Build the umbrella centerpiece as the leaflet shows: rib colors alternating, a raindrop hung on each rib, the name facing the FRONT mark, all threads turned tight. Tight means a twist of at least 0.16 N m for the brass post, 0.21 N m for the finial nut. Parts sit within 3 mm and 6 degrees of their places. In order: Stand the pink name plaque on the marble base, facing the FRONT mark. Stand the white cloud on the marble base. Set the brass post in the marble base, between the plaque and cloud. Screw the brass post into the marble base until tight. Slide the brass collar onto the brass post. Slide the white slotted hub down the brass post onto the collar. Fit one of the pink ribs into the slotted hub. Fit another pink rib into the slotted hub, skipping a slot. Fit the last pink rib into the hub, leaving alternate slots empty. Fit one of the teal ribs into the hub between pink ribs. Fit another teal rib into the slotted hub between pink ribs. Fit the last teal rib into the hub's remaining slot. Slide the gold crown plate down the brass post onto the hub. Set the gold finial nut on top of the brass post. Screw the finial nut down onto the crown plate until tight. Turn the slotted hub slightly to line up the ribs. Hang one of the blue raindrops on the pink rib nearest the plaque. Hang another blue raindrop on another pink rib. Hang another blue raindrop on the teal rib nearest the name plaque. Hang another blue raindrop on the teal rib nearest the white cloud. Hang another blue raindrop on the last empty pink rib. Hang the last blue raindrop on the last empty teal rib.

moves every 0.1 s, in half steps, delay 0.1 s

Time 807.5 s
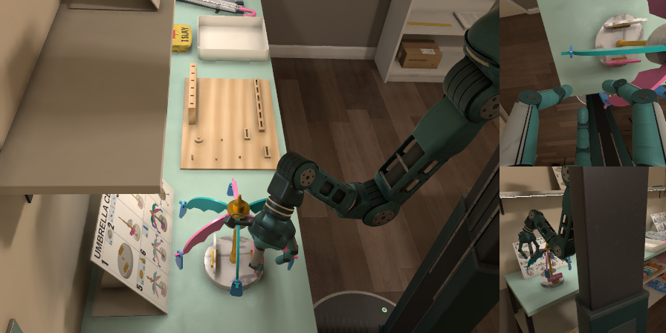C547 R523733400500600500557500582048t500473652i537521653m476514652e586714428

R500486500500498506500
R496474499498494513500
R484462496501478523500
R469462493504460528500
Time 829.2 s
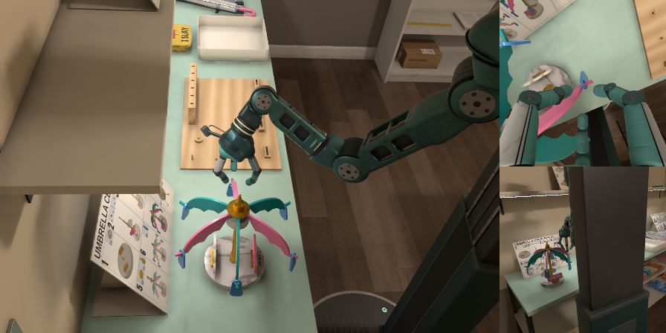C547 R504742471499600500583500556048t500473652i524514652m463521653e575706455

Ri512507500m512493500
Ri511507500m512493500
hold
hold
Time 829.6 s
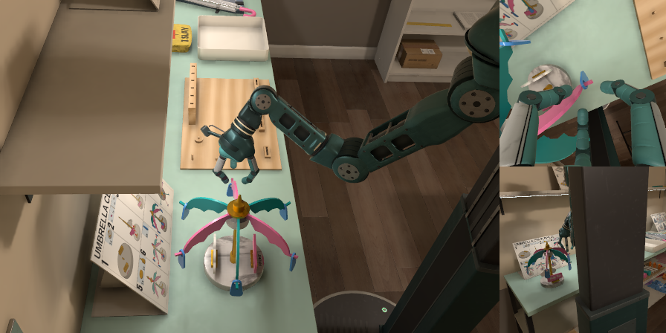C547 R504742471499600500583500556048t500473653i535520653m475515653e575706455

hold
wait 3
R498508499499498498500
R497518497
R497524497
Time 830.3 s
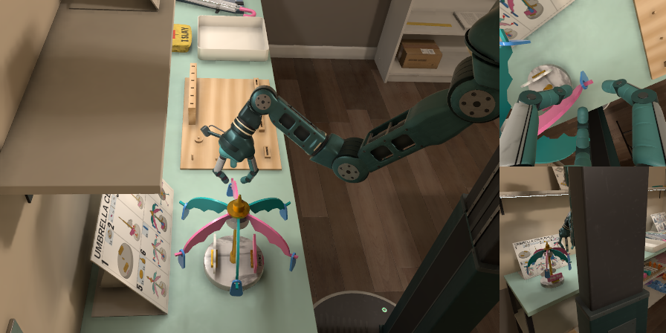C547 R504742471500600500582500557047t500473652i536521653m477514653e575706455

R499524498500498500500
R499530498
R500536500
R500540500
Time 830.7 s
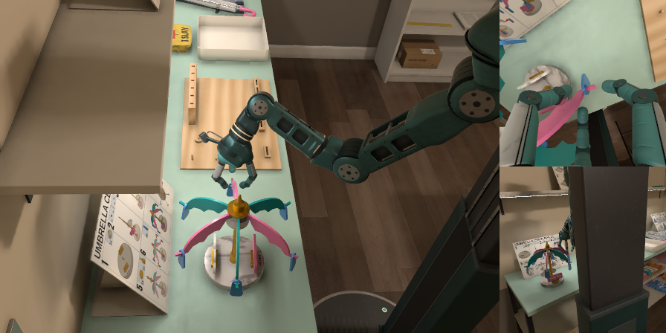C547 R503748471501600500582500558047t500473653i536521653m477514653e576707454

R500536500
R500530500
R500522500
hold
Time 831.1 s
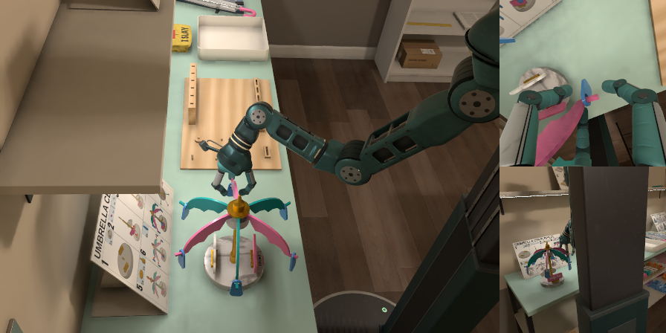C547 R503755471501600500582500558047t500473652i536521653m477514653e577708454

hold
hold
hold
Rt500513500m508496501
hold
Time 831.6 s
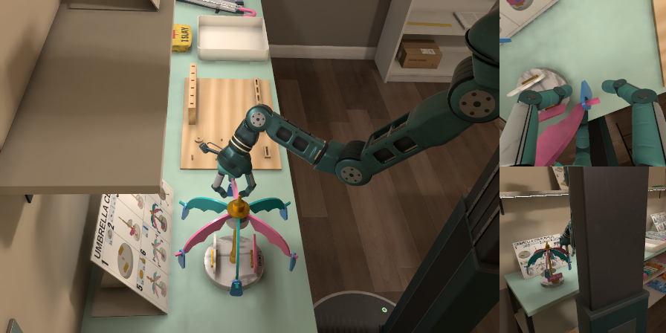C547 R503756471500600500582500558047t500473653i536521653m477514653e577708454

Rt500513500m509495501
Rm509495499
hold
hold
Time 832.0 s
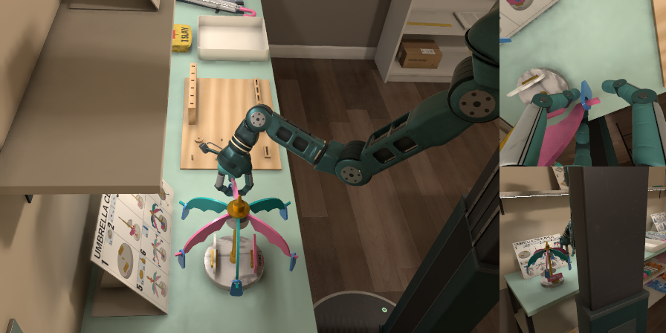C547 R503756471500600500582500558031t500487653i536521653m485508654e577708454

hold
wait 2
R499500502
R497500505
R497500505
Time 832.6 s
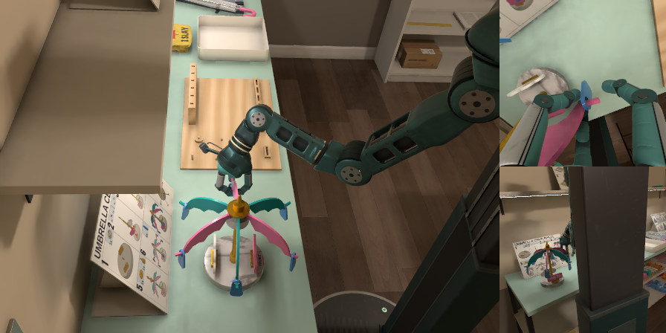C547 R503757471500600500582500558027t500488653i536521653m490506653e577708454

R499500504
hold
hold
hold
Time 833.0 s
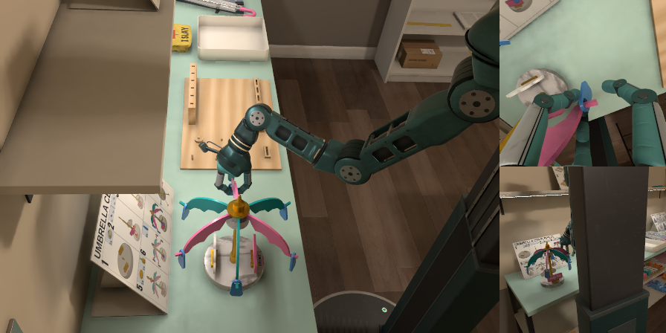C547 R503757472500600500582500558027t500488653i536521653m490506653e577707454

R501498502
R500498506
R498496509
R500496508
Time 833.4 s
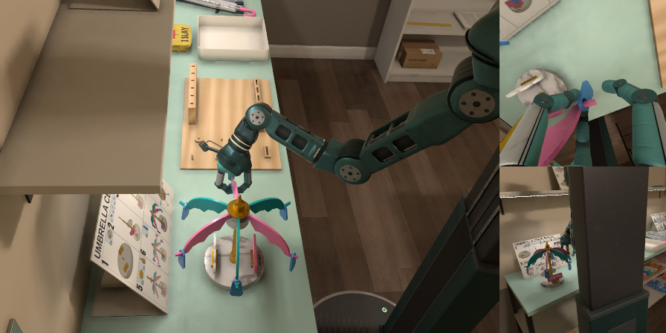C547 R503756472500600500582500558027t500488653i536521653m490506653e577707455

R500496506
R500498506
hold
hold
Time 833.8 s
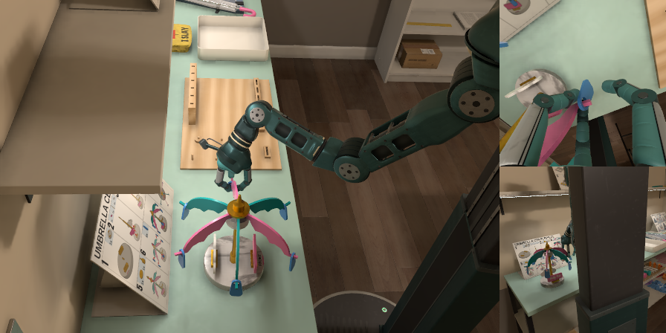C547 R503756474500600500582500558027t500488653i536521653m490506653e576707455

hold
hold
R499500496
R498500494
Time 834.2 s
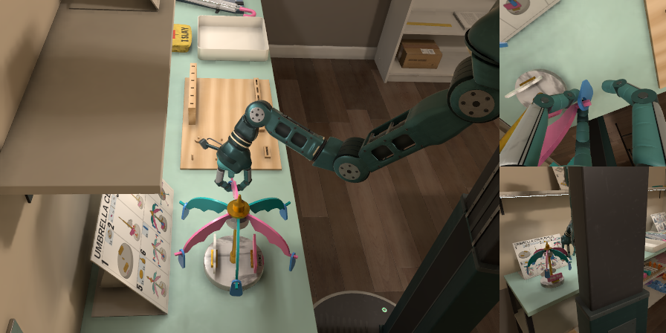C547 R503756474500600500582500558027t500488653i536521653m490506653e576707455

R500500492
R502500491
hold
hold
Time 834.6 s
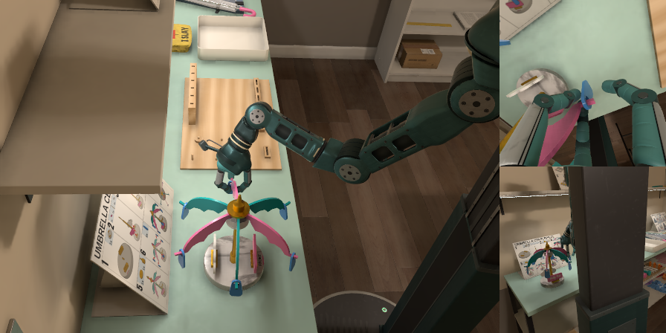C547 R503756472500600500582500558027t500488653i536521653m490506653e576707455

hold
Rt500487499m492505499
hold
Rt500487500m492505499
Rm491505501
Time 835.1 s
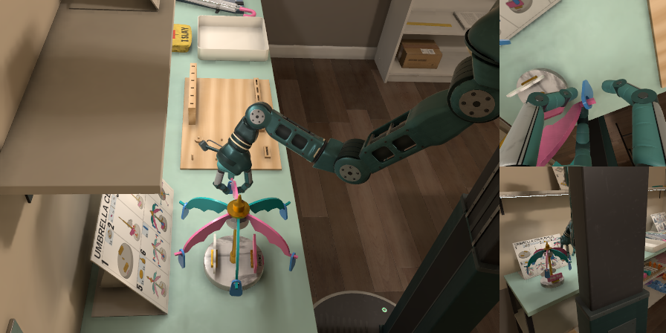C547 R503756472500600500582500558037t500479652i536521653m485509652e576707455

hold
hold
hold
hold
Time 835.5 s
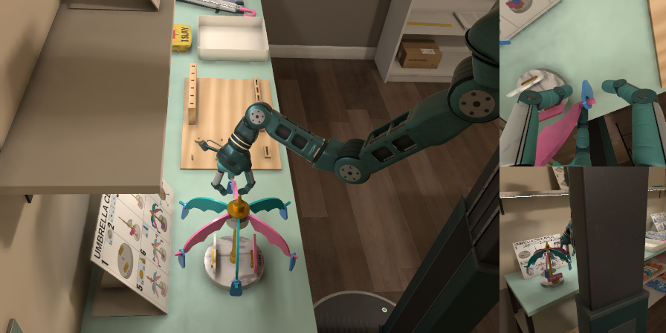C547 R503756472500600500582500558047t500473652i536521653m477513653e576707455

hold
R500486500
R500468500
R498444501
R500422500502500501500
